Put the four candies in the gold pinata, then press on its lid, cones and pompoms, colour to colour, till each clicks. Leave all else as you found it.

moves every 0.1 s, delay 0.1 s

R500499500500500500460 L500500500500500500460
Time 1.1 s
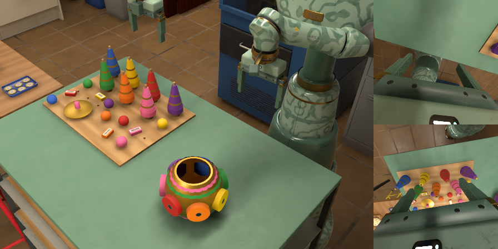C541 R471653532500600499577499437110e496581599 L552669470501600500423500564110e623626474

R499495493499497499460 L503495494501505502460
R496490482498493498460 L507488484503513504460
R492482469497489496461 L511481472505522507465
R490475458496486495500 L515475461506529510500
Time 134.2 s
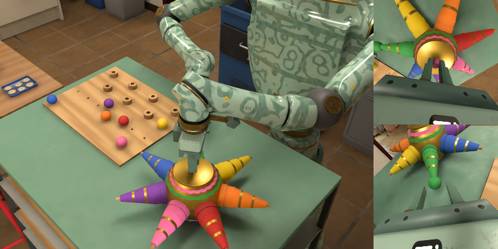C541 R509692462495554416401506510050e484656575 L506675409500600499480499402016e576636417

R487493509509521467500 L500499502501499499500
R485495510511523465500 L501498502501494500500
R483497512512525466500 L501498501501489500500
R481499514513526467500 L501498500501484500500
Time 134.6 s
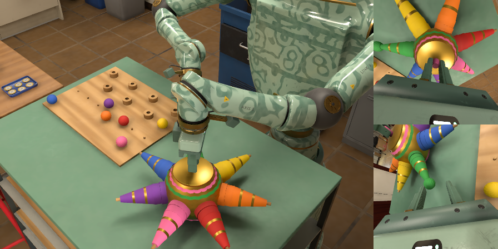C541 R503690466500566425421546541050e481650577 L506675410500600500484500401016e576636416

R480501515513526468500 L501498501501481500500
R479502517514527469500 L500498500500478500500
R478502518516528470500 L500498500500477499500
R478501519517528470500 L501498501501477500500
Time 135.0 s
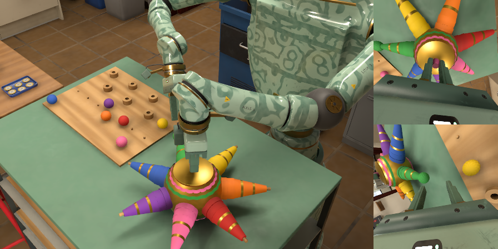C541 R494690472509578438473562574050e479643579 L506675409500600500512500401016e576635416

R477501520517528470500 L501498501501476500500
R478502521518528470500 L501498500500477500500
R479502521520527470500 L501498500500479500500
R481501519520523473500 L500498500500483500500
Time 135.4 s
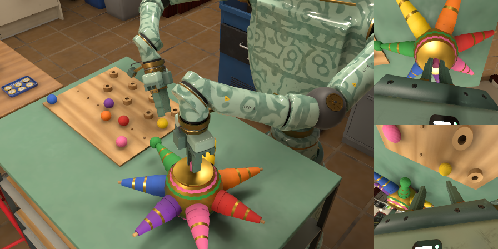C541 R484691481523585453532539586050e477638579 L506675409500600501547501412016e577634415

R485502515517519478500 L500499501500487500500
R494508507511511486500 L501501501500493500500
R502512500505505494500 L501503501501497500500
R505509498
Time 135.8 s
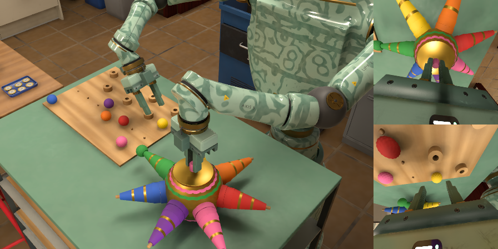C541 R477693487540585465562502578050e476638575 L506675409500600500563500423016e577634415

hold
hold
hold
R503506498
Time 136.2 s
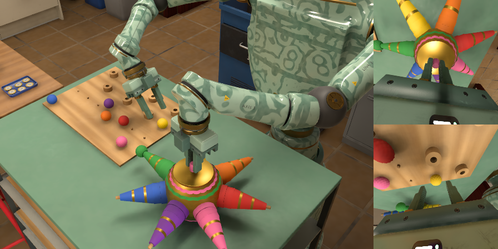C541 R478695486541585466563500577050e476639574 L506675409500600500564500423016e576633415

R506513495
R508517493
R509518493
R509516494
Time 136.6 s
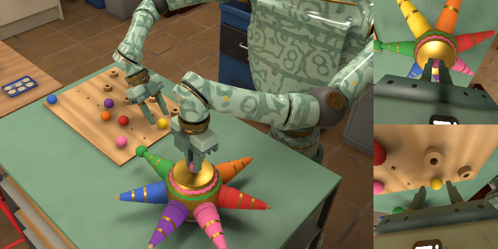C541 R480700484541585466563500577050e476642573 L506675409500600500564500423016e576633415

R507511495
R503506498
hold
hold
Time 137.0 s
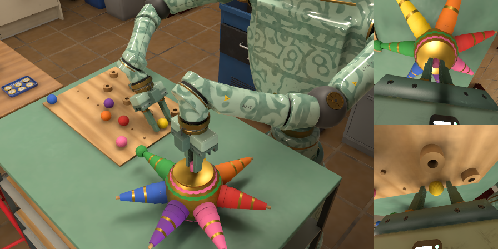C541 R483705482541585466563500577050e477645571 L506675409500600500564500423016e576633415

R500499500500500500460
R500499500501500500460
R500500500500500500461
R500500500500500500500
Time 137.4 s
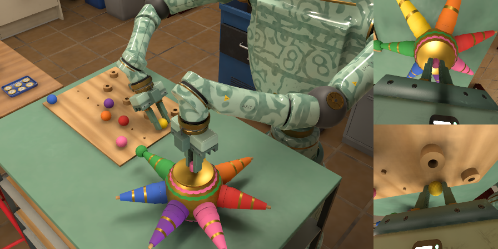C541 R483705482541585466563500577031e476645571 L506675409500600500564500423016e576633415

hold
hold
R501490500499499501500
R502481499497497503500
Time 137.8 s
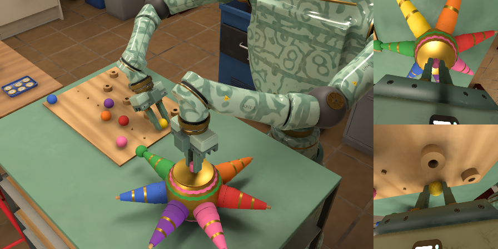C541 R483705482541585466563500577031e476645570 L506675409500600500564500423016e576633415

R506485496492491509500
R510493492486484515500
R514497489482478521500
R516498488481475526500
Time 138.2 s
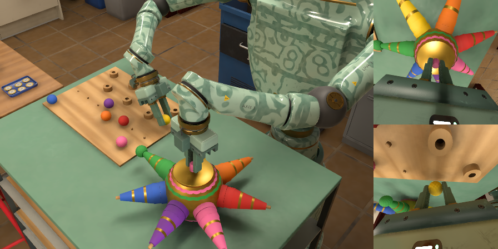C541 R485700480534586461551517584031e477643573 L506675409500600500564500423016e576633415

R517498487481473528500
R517498488482473528500
R517498488483473528500
R518498489484473529500
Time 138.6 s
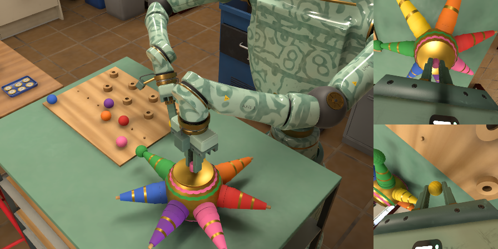C541 R492699475518583447502553585031e479646576 L506675409500600500564500423016e576633415

R517498489485474529500
R517497490486474530500
R517497491487475531500
R516496492487476532500
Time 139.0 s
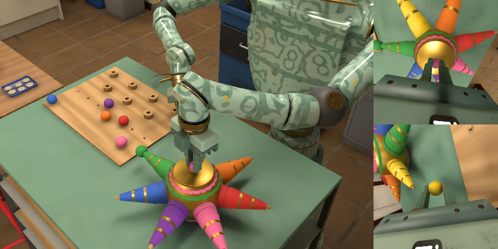C541 R501698470505573432439556556031e482650577 L506675409500600500564500423016e576633415

R516496494487477533500
R516495496488478534500
R514495496490480532500
R512495495492484528500
